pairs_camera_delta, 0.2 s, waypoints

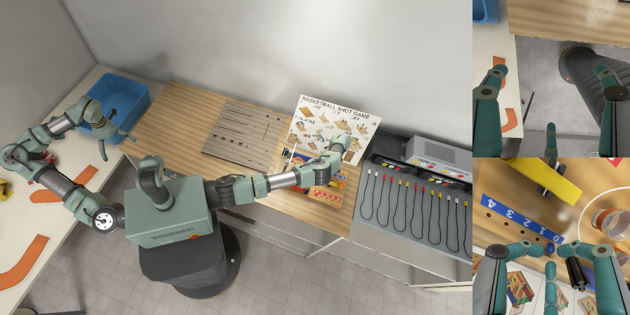R 482 47 1380, -2 50 87, -93 -32 16, 23, tips 0 -20 132, 16 9 133, -17 9 132. L -538 -63 1121, 0 49 87, 97 -20 11, 142, tips 0 82 147, 71 -41 147, -71 -41 147. Base. Camera 1277, 0 -49 -87

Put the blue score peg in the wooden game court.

R: position x=-1 y=-28 z=-53 rotation rx=+0.0 ry=+0.0 rz=+0.1 grip=-1 thumb thumb_x=+0 thumb_y=+1 thumb_z=+0 index index_x=+1 index_y=+1 index_z=+0 middle middle_x=+1 middle_y=+0 middle_z=+0 | L: position x=-1 y=+1 z=+0 rotation rx=+0.0 ry=+0.1 rz=+0.0 | base forward=+0 left=+0 turn_left=+0.0
